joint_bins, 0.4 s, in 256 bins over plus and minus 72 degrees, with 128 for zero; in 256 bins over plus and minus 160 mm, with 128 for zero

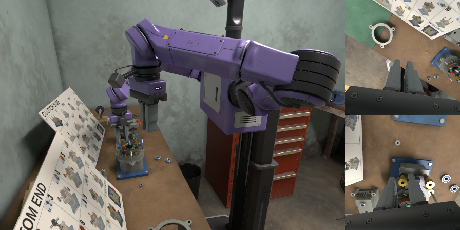R joints 106 17 65 86 -48 -85 -24, 521 -36 111, 0 0 -100, -93 -36 0, 26. L joints 155 68 46 112 -21 -123 -71, 421 330 317, 0 0 -100, 48 -88 0, 13. Torso joints 785. Base. Camera 451 849 534, -16 -93 -34, -98 18 -1

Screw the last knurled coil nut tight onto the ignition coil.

118 131 141 128 122 116 55 70 128 128 128 128 128 128 128 35 127 128 128 128
